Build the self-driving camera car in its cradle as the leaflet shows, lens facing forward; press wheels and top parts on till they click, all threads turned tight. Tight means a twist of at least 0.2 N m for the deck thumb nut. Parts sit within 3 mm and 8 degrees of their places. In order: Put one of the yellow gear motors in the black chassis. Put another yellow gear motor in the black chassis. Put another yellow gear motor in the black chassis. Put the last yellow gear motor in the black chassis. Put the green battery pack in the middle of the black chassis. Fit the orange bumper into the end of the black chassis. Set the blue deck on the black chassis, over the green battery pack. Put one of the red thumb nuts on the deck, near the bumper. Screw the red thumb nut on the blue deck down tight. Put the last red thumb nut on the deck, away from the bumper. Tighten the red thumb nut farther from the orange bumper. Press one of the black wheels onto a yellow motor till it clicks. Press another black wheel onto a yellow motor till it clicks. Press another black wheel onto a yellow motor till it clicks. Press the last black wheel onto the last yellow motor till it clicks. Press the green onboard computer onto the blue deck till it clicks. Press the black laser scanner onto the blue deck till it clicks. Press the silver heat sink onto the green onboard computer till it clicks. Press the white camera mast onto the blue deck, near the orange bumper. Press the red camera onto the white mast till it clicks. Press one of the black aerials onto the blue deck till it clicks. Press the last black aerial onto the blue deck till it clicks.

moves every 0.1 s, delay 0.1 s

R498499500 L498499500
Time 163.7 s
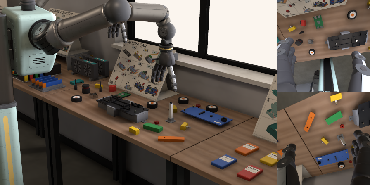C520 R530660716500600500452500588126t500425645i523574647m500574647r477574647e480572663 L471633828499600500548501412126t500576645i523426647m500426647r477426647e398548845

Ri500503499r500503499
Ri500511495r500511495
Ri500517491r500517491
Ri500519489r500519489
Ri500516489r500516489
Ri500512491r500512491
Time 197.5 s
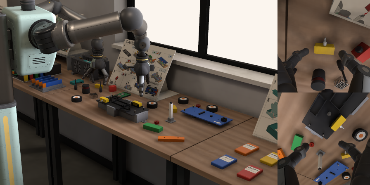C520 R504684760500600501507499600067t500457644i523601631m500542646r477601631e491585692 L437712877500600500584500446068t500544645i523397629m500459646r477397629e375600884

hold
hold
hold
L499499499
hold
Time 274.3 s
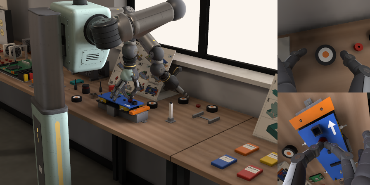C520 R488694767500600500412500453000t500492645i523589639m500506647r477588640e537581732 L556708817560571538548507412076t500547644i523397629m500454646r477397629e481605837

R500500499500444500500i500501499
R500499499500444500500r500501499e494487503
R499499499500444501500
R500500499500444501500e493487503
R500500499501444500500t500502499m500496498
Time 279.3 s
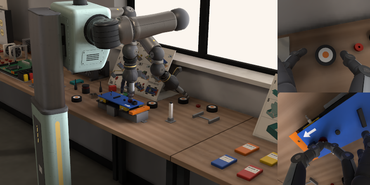C520 R489694768500600499464501593000t500493645i523586640m500506646r477586640e541591729 L557709817560571538548507412076t500547644i523397629m500454646r477397629e481605837

R499499499501444500500e497488502
R499499498500444500500
R500500499500444500500e501495499
R499500499500444500500
R499500499500443500500t500503499i500502500m500494498r500502499
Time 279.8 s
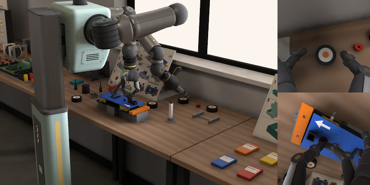C520 R488694767500600500401500514000t500493645i523586640m500506647r477586640e540586730 L556708817560571538548507412076t500547644i523397629m500454646r477397629e481605837

R499500499500444500500i500503499r500503499
R500499499500444500500m500495498e496487502
R500499499500444501500t500503499i500502499r500502499
R500499499500444500500
R499500499501444500500i500501499r500501499e496487502
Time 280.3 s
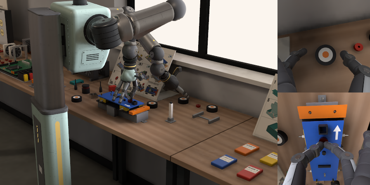C520 R489694767500600499439500421000t500492645i523590639m500506647r477590639e537581732 L556708817560571538548507412076t500547644i523397629m500454646r477397629e481605837

R499500499501443501500t500502499i500501499
R500499499500443500500t500502498
R500500499500444500500i500500499e493488504
R500500499500445500500
R499499499500445500500
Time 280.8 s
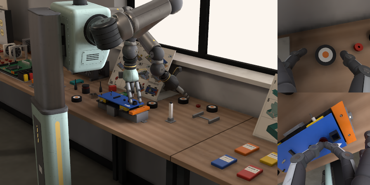C520 R489694767500600500541500409000t500492644i523590638m500506647r477590638e534574734 L557708817560571538548507412076t500547644i523397629m500454646r477397629e481605837

R499499499500445501500i500501500m500496498e493488503
R500499499500443501500
R500500500501444500500
R499500500501445500500
R499501499500445500500t500502499
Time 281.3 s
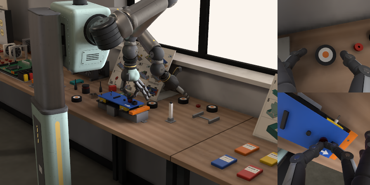C520 R489694767500600500600500491000t500492644i523591638m500506646r477590638e529567736 L556708817560571538548507412076t500547644i523397629m500454646r477397629e481605837

R500502500500449501500
R500502499500468501500
R499502499500489500500t500503499i500498501m500494498r500499501
Rt500504499i500497502r500498501
R499502499500500500500i500497502r500497502
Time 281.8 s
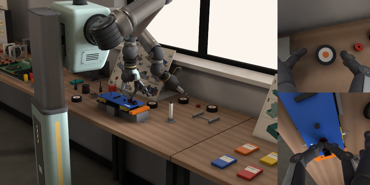C520 R489695768500600500587500549000t500492644i523590639m500506646r477590639e526564738 L556708817560571538548507412076t500547644i523397629m500454646r477397629e481605837

hold
Ri500498501
R500502498500505500500t500505499m500493498r500499501
R500505498500524500500
R499507498500545500500
R499508498500555499500m500493497
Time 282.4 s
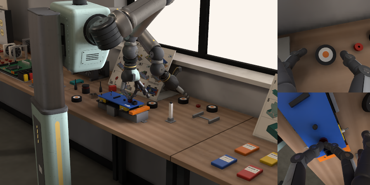C520 R489695768500600500596500527000t500492644i523587641m500506646r477587641e527565737 L556708817560571538548507412076t500547644i523397629m500454646r477397629e481605837

R500508498499557500500
R499508498499557500500
R499508498499557499500
R499508498499557499500e507518499
R499508498499557500500e508517497
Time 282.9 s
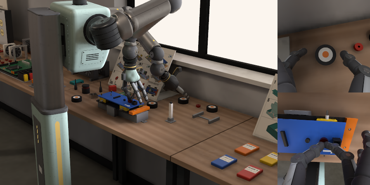C520 R489695768500600500571500430000t500493644i523587641m500507646r477587641e533573734 L556708817560571538548507412076t500547644i523397629m500454646r477397629e481605837

R499508498500558500500
R499508498499558500500
R499508498499558500500
R498508498499558500500e505518499
R498508499499557500500
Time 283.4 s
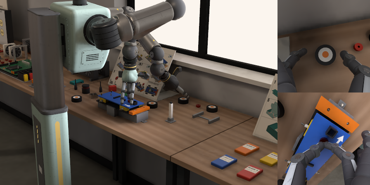C520 R489695767500600501473501404000t500493644i523587641m500507646r477587641e537580732 L556708816560571538548507412076t500547644i523397629m500454646r477397629e481605837

R498508499499557500500
R498508499500558501500
R498508500500558501500
R498508500499557501500e505517497
R498508500499557500500e503517499
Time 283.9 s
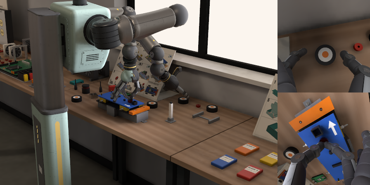C520 R489695767500600500403501476000t500493644i523587641m500507646r477587641e540587730 L557708816560571538548507412076t500547644i523397629m500454646r477397629e481605837

R498508500500558500500e503518498
R498508501500558501500e504518496
R499508501500558501500
R499508501500558501500e501507499
R499508501500557500500e500502501
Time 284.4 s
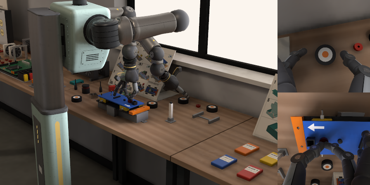C520 R489695767500600500432500574000t500493644i523587641m500506646r477587641e541593729 L556708816560571538548507412076t500547644i523397629m500454646r477397629e481605837

R499508501500557500500e501510499
R500508501500558500500e504517495 Le500501499
R500507500501550500500e504516495
R500503500501510500500e501505498
R499499500501468500500
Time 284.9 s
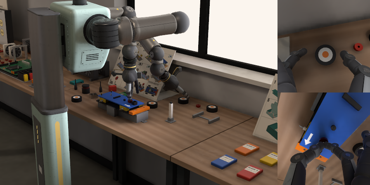C520 R489695767500600500518500598000t500493644i523587641m500506646r477587641e542595728 L556708816560571538548507412076t500547644i523397629m500454646r477397629e481605837

R499498500501449500500
R499499499500444500500e498489502
R499499498500444500500
R498499499500445500500e498488502
R499499499500445500500
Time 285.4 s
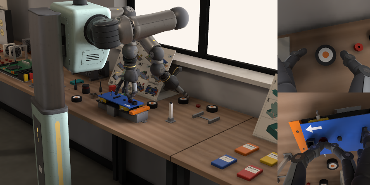C520 R488694768500600500429500570000t500493645i523587641m500506647r477587641e541590729 L556708817560571538548507412076t500547644i523397629m500454646r477397629e481605837

R500500499500444500500
R499500499500444501500
R499500499500444501500t500503499i500501499m500494498r500501499
R499500499501443500500i500502499r500502498
R500499499501444500500t500502499i500503498r500503498
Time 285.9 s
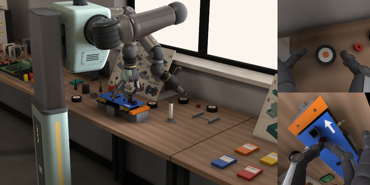C520 R488694767500600500404500471000t500493645i523587640m500506647r477587640e539585731 L557708817560571538548507412076t500547644i523397629m500454646r477397629e481605837

R500499499500445500500
R500500499500445500500i500502499m500495498r500502499
R499500499500444500500e496489503
R500499499501444500500
R500500499500444500500e495487503
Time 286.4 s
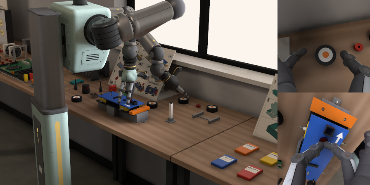C520 R489694767500600500478500402000t500492645i523591638m500506647r477590638e537579732 L557708817560571538548507412076t500547644i523397629m500454646r477397629e481605837

R499500499500445500500
R499499499500444500500e494488503
R500499499500444501500e492486503
R500500499500444501500
R499499500501444501500m500496498
